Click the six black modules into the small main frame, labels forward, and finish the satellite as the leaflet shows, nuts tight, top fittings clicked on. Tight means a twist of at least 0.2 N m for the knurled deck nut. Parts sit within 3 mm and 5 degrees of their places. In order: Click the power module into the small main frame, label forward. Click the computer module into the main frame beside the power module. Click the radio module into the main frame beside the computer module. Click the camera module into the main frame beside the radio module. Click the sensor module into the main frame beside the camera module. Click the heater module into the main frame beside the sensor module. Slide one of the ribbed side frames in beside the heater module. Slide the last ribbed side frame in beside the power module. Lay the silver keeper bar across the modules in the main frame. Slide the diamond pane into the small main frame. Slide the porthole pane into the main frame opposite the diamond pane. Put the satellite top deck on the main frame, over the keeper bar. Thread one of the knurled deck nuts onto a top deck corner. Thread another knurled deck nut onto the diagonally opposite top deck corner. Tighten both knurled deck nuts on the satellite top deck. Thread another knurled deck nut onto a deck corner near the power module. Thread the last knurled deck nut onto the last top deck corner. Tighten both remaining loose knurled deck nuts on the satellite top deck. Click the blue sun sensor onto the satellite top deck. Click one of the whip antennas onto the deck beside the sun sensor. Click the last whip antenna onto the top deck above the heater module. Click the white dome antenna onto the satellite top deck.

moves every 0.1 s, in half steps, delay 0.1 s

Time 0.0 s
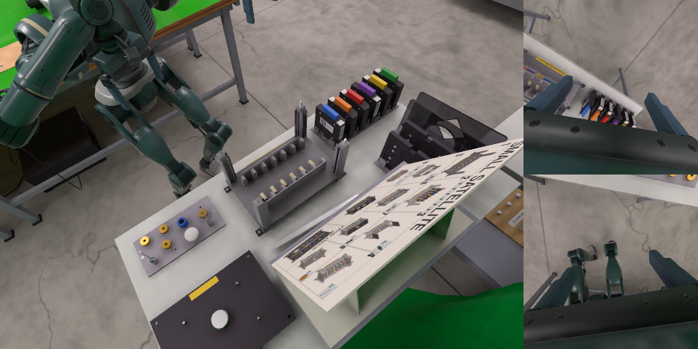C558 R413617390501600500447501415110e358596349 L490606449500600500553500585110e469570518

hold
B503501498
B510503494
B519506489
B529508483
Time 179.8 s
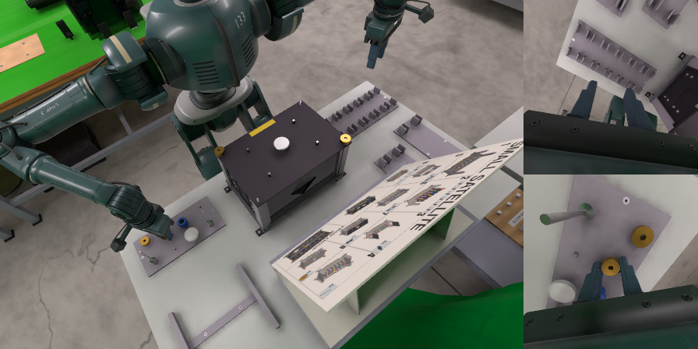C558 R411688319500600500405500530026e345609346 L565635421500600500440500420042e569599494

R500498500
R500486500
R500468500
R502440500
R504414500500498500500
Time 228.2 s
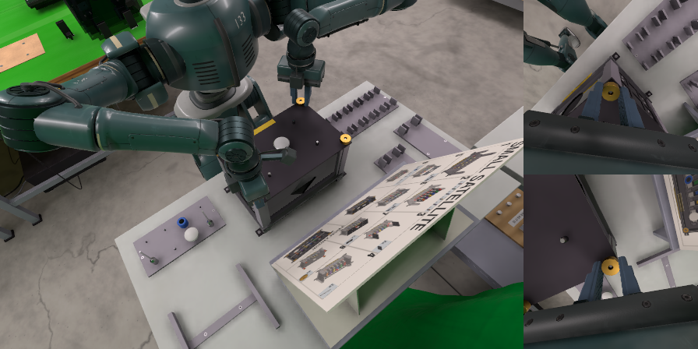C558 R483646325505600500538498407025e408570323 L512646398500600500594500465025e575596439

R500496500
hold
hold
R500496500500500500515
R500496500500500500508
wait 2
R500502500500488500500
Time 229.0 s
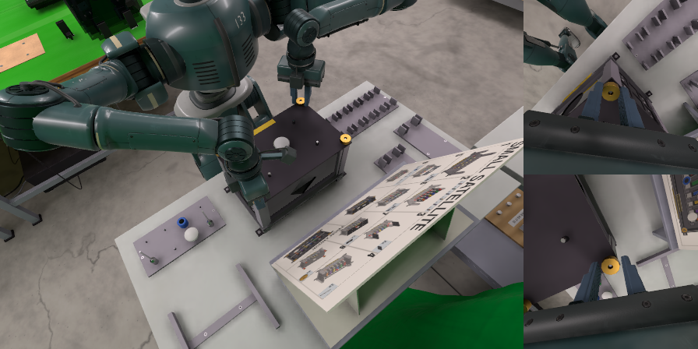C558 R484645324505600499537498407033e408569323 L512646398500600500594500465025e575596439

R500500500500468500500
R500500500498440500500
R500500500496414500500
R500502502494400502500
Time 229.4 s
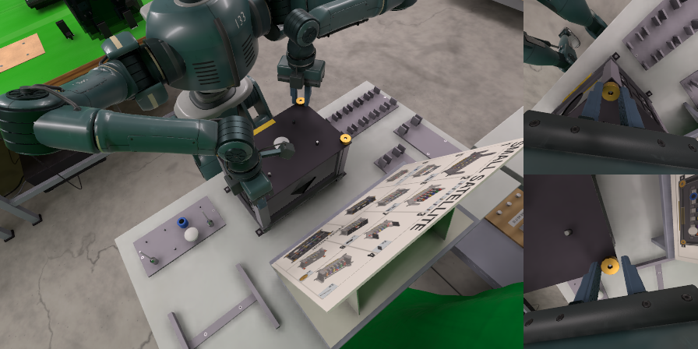C558 R484645324505600500564497424033e407572322 L512646398500600500594500465025e575596439

R498500500494394502500
R500500500496394500500
R500500500496394500500e496514494
R500502500494392500500
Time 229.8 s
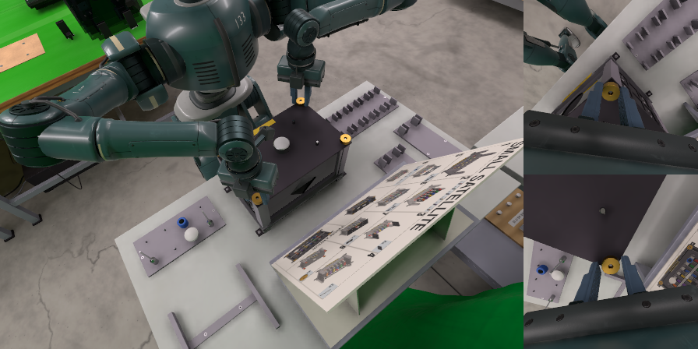C558 R484645324505600500598495481033e406576320 L512646398500600500594500465025e575596439

R500500500494392502500
R500500500496394502500
R500500500496394500500
R500500500496394500500e496512496
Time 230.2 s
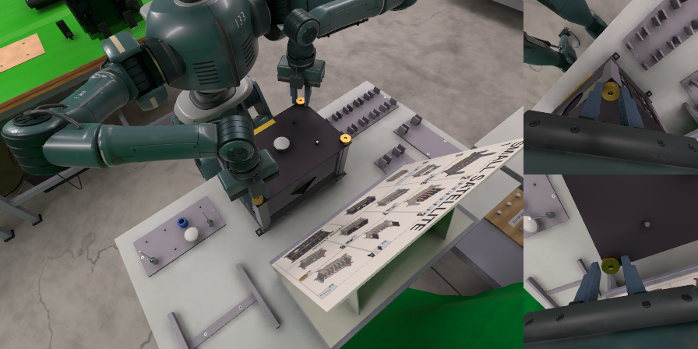C558 R484645324505600500583496556033e406579319 L512646398500600500594500465025e575596439

R500500502494392500500
R500500500494392500500
R500500500496394502500
R500500500496394502500e500508498
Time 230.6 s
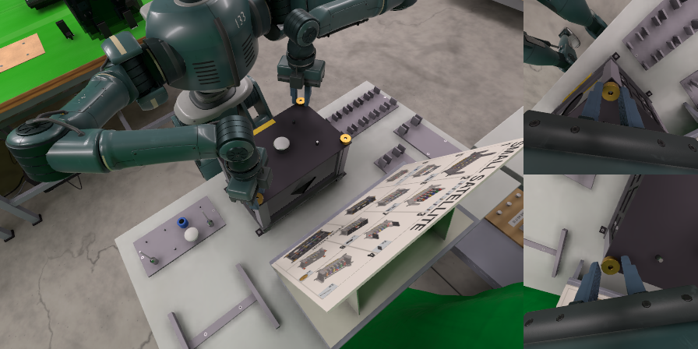C558 R484645324505600500509500600033e406583317 L512646398500600500594500465025e575596439

R500500500496394500500
R500500500496392500500
R500500500496392500500
R500500500494394500500e500506498
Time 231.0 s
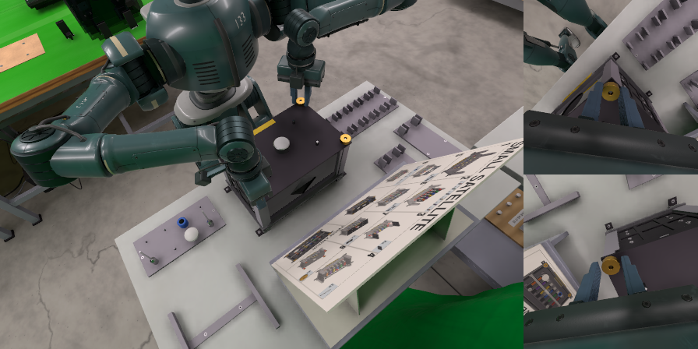C558 R484645324505600500436503577033e405586317 L512646398500600500594500465025e575596439

R500500502494394500500
R500500502496392502500
R500502500496392502500
R500500500496404500500 L500496500500514500500
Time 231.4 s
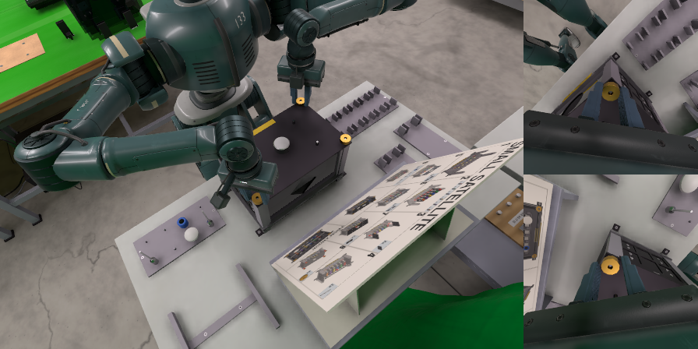C558 R484645325505600500401505509033e406588316 L512646398500600500594500465025e575596439

R498500500496426500500e498502500 L500496500500536500500e500496500
R500500500498454500500 L500498500500540500500
R500500500500478500500 L500498500500524500500
R500500500500494500500
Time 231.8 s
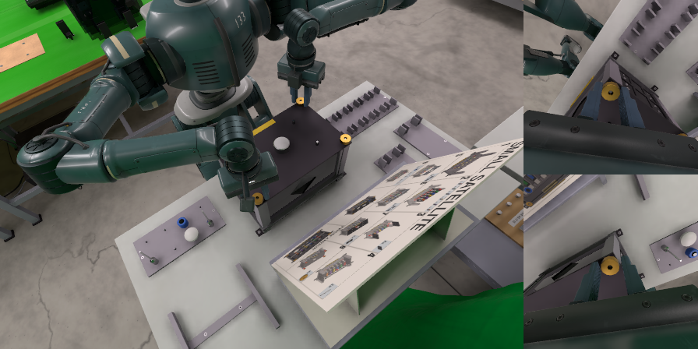C558 R483645324505600500407505465033e405589316 L512646398500600500586500449026e575596439

hold
hold
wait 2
R500502500
hold
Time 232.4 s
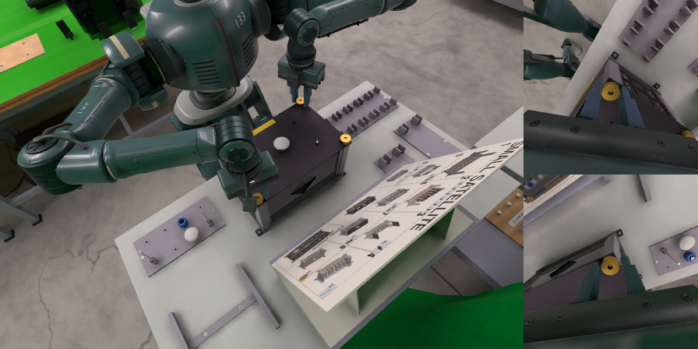C558 R483645324505600500408505462033e405589316 L512646398500600500584500446026e575596439

hold
hold
R500500500500500500468 L500498500500502500516
hold
hold
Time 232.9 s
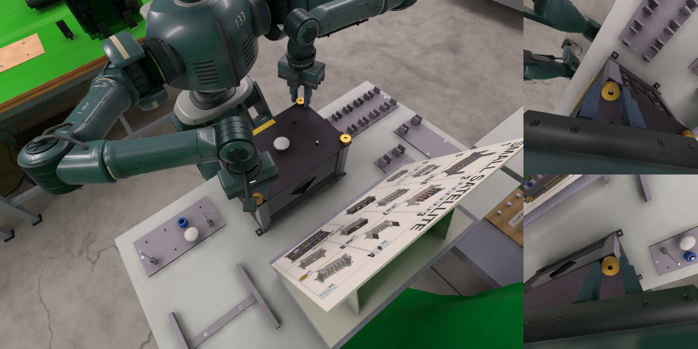C558 R484646325506600500408505462025e405589316 L512646398500600500584500445037e575596439

hold
hold
hold
R500500500500512500500 L500494500
R500500500502532500500 L500480500
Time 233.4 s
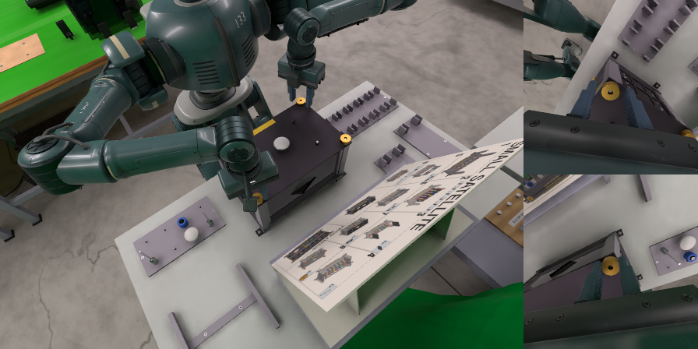C558 R484646325505600500406505465025e405589316 L512645398500600500584500445042e575596439

R500500500502558500500 L504462502500492500500
R500500500504584500500 L514444507500480500500
R500500500504600498500e500486504 L529448512500460500500
R500500500506604498500 L545470517500438500500
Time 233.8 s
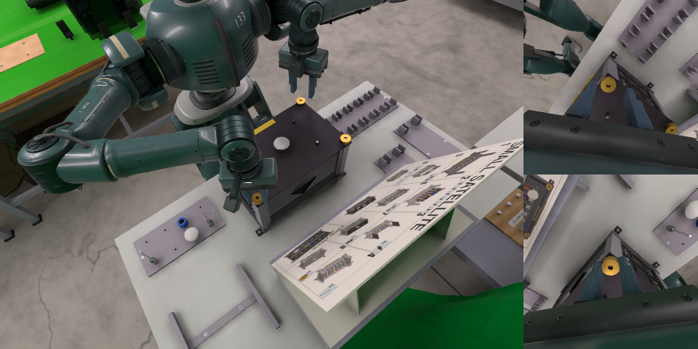C558 R484646325505600499402505520025e406587316 L515636400500600500591500458042e575591444

R500500500506606498500 L558490524500420500500e510498579
R500500500504606498500 L566498527502408500500e509504589
R500498500504604498500 L570500529500404500500e503510590
R500498500504604498500 L572500529500402500500e498514586
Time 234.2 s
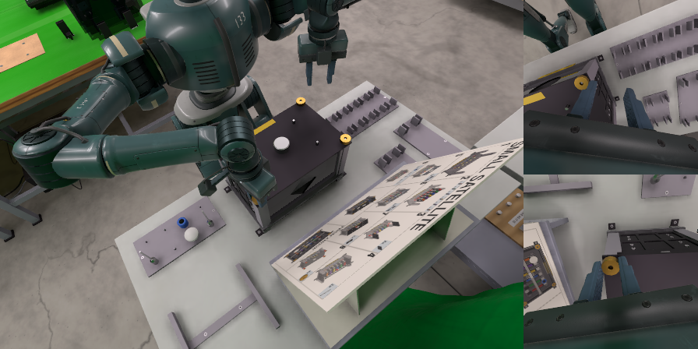C558 R484646325505600500444503583025e406585317 L529634406500600500598500522042e577592462

R500498500504606498500 L572498529500400498500
R500498500506606500500 L572498529500400498500
R500498500506606500500 L572498529500400500500
R498498500506604500500e500482506 L572498529500402500500
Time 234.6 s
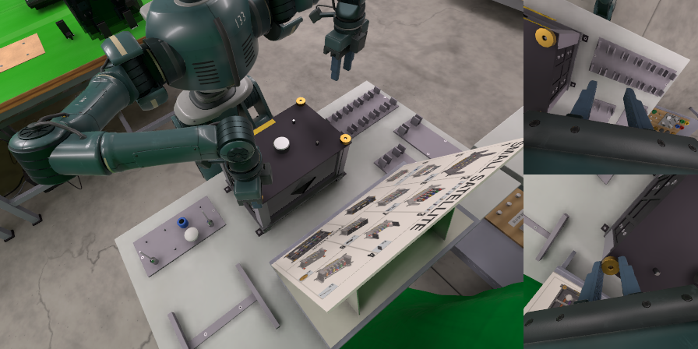C558 R484646325505600499518500598025e406583317 L544634412500600500558500582042e575597479

R500498500506604498500 L572498529500402500500
R500498500506606498500 L572498529500402500500
R500498500506604500500 L564498527502410500500
R500498500506606498500e502482506 L556500522502422498500
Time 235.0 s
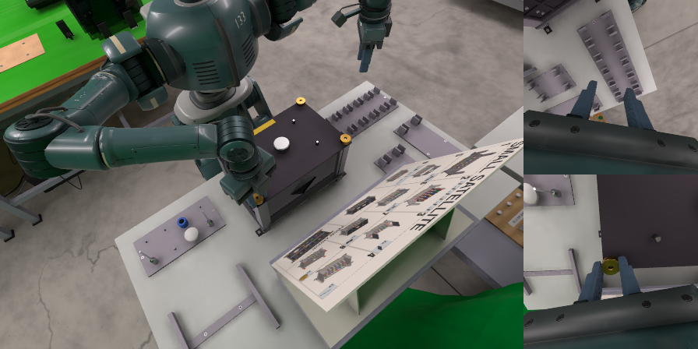C558 R484646324505600499581497559025e406580318 L559634419499600500491500600042e571601489

R500498500506606498500 L541502517500442498500
R500498500506606498500 L525508510500466500500
R500498500504594498500 L512510505500484500500
R500498500504574498500
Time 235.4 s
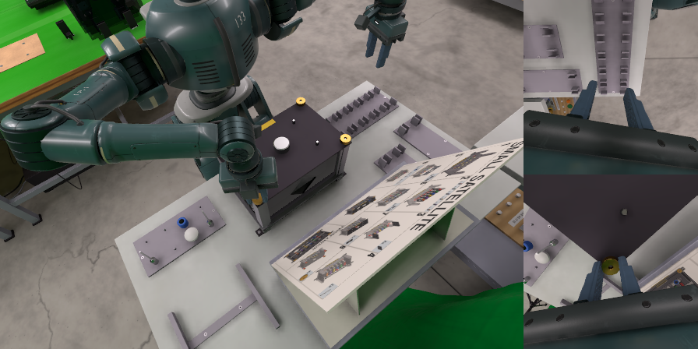C558 R484646324505600500599495489025e407576320 L565635421500600500462500592042e570602493

R500498500502548498500
R500498500502524500500
R500498500500508500500
hold
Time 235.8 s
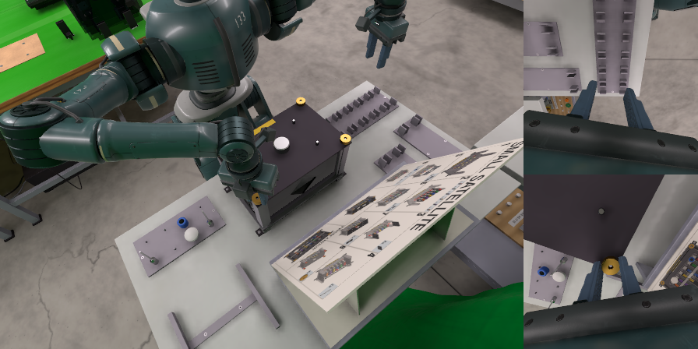C558 R484646324505600500595496469026e407576320 L565635421500600500462500592042e570602493

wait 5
R500498500500500498517
hold
hold
hold
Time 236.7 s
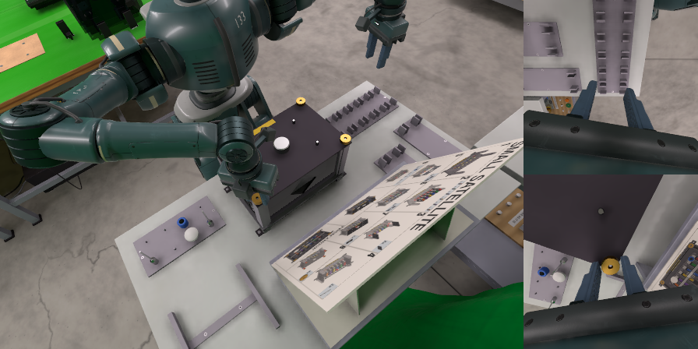C558 R484645324505600500595495469041e406576320 L565635421500600500462500592042e570602493

R500500500
hold
R500492500
R498480500
R486466501500498502500
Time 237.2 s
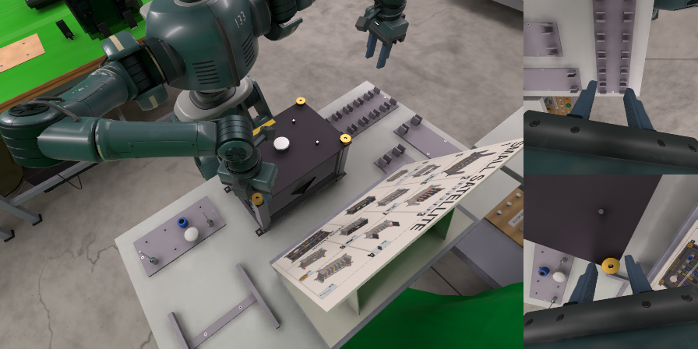C558 R483643324506600500595495469043e406575320 L565635421500600500462500592042e570602493

R464456503500494502500e463480513
R437468507500488502500
R411498509500482502500
R393524510500478502500
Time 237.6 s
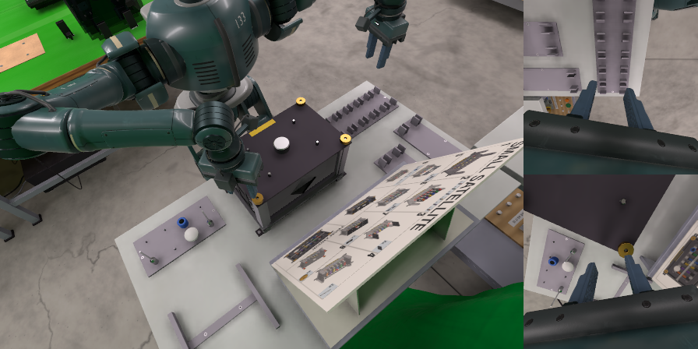C558 R471638325504600500597496476043e393574322 L565635421500600500462500592042e570602493

R383534511500476504500
R381538511500476504500
R381542511500476504500 L500502500
R385552511500476504500
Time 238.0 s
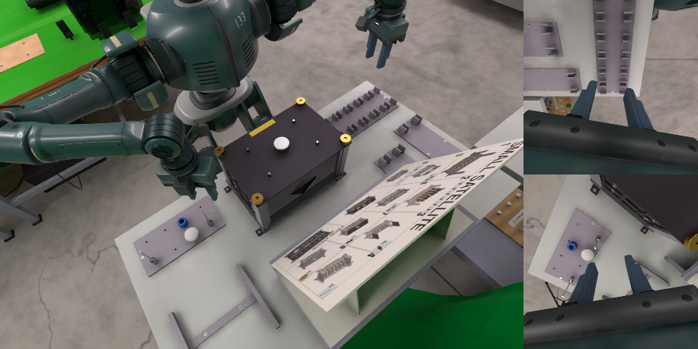C558 R446646327503600499600497494043e369586327 L565635421500600500462500592042e570602493

R395566510500478504500
R409586509502482504500
R427604507502486504500
R452604504500490502500
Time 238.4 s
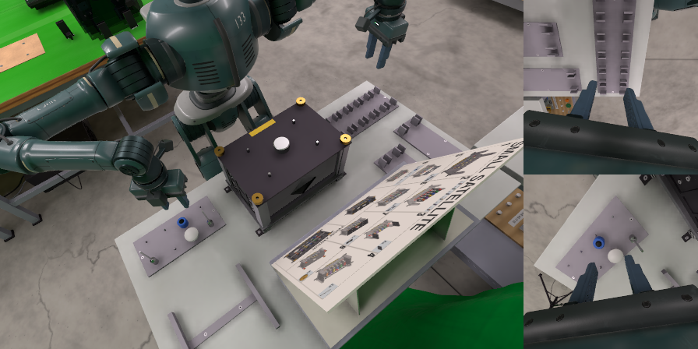C558 R428660328501600500600499506043e354599335 L565635421500600500462500592042e570602493

R474592504498494502500
R488570501
R496544500
R500524500500500500500
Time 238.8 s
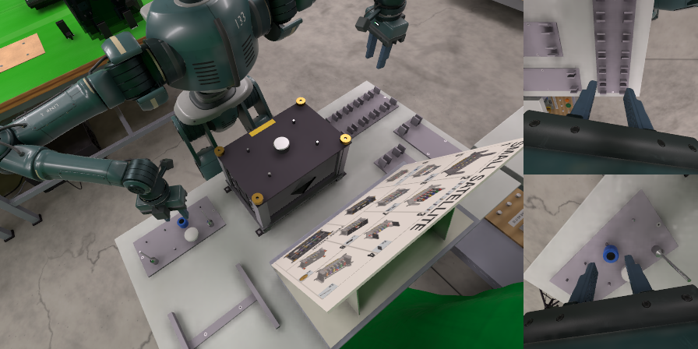C558 R423678328500600499599500510043e350606339 L565635421500600500462500592042e570602493

R500512500
R500506500
hold
hold
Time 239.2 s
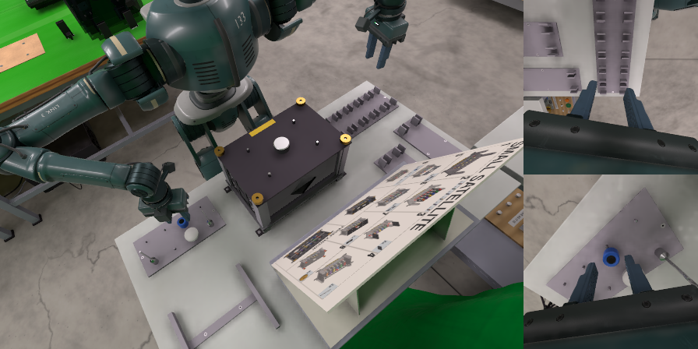C558 R423680328500600499599500510043e350606339 L565635421500600500462500592042e570602493

R500500500
hold
hold
hold
R502502500e500506500 Le502500500
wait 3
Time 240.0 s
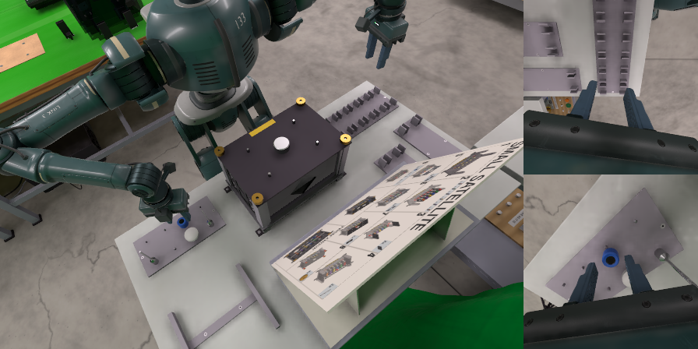C558 R423681328500600499599500510043e350607339 L565635421500600500462500592042e570602493

hold
R500514500
R500530500
R498536500
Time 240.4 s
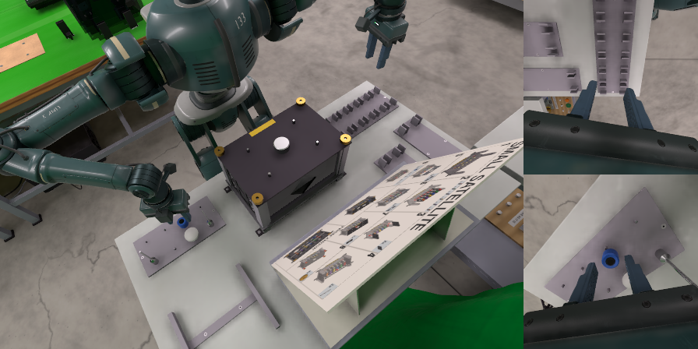C558 R423682329500600500599500510043e351607338 L565635421500600500462500592042e570602493

R498534500
R500520500
hold
hold
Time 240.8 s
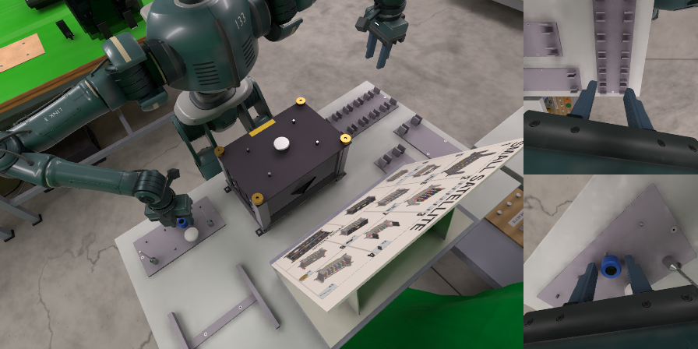C558 R423688329500600500599500510043e353607337 L565635421500600500462500592042e570602493

R500500500
R500500500500500500460
R500500500500500500460
R500500500500500500460
hold
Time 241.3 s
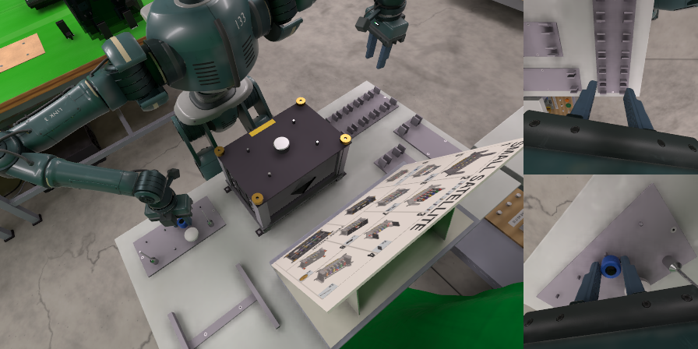C558 R423688329500600500599500510028e352607337 L565635421500600500462500592042e570602493

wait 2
R500498500
R500488500
R500472500
R502444500
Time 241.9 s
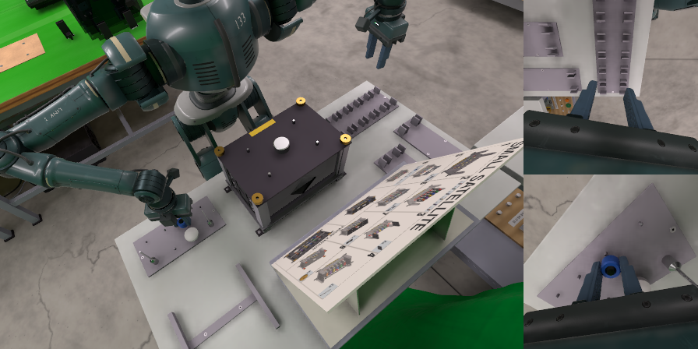C558 R423686328501600499599499510027e351607338 L565635421500600500462500592042e570602493

R504420502
R512398507
R521386514
R538386523
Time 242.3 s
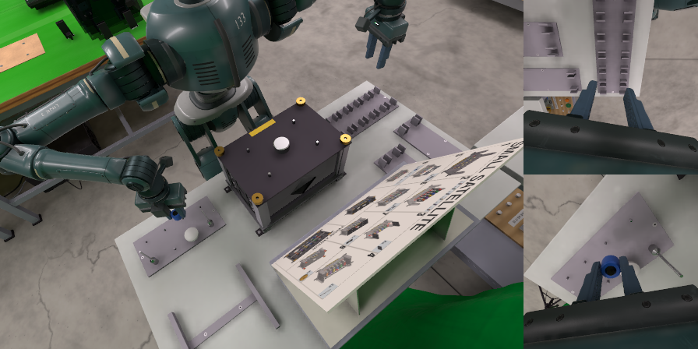C558 R424671329501600499599499510027e350606340 L565635421500600500462500592042e570602493

R556394532
R575410544
R586426553
R596444559
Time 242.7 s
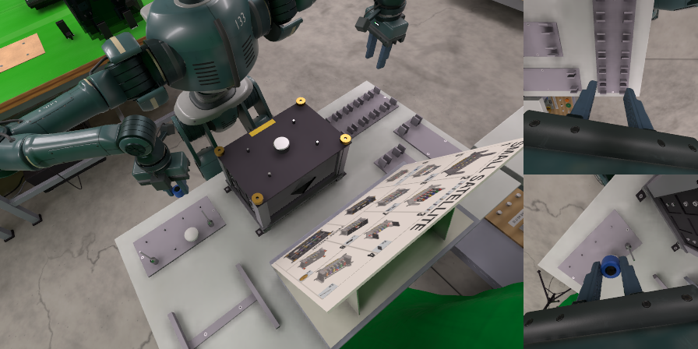C558 R435649336500600499599500510027e359597331 L565635421500600500462500592042e570602493

R602456562
R606462562
R605466564e634434478
R607466566e637436494
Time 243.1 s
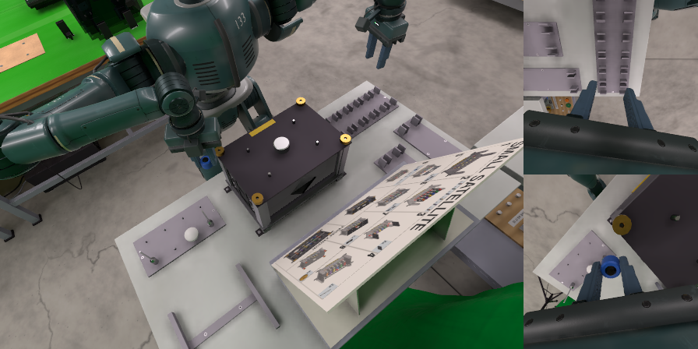C558 R458638351500600499599500511027e392579320 L565635421500600500462500592042e570602493

R607466566 L500500500
R607466564
R607468564
R607468566
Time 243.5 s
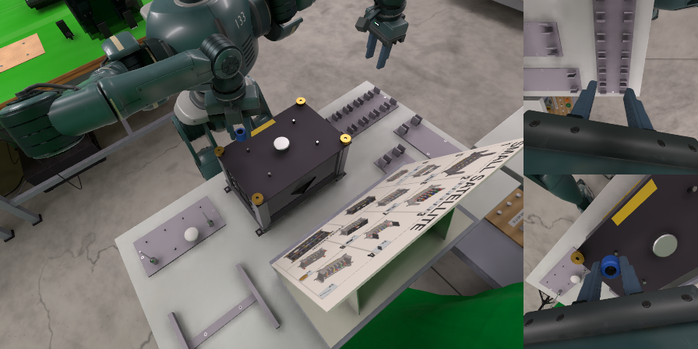C558 R477631363500600500599500511027e413571322 L565635421500600500462500592042e570602493

R605474566
R602498562500502498500
R590528555
R561552537
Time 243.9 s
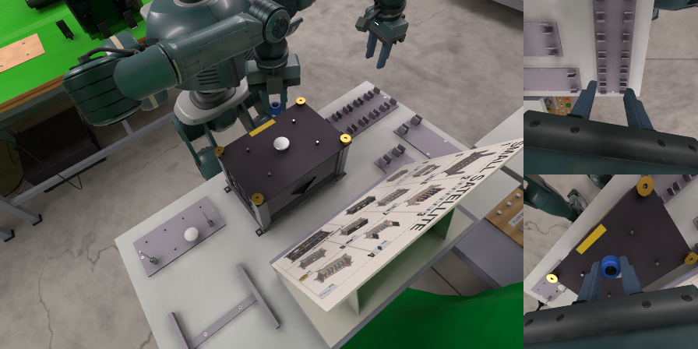C558 R500628379500600500599500510027e443567334 L565635421500600500462500592042e570602493

R531562518
R512552507
R504534502
R502518500
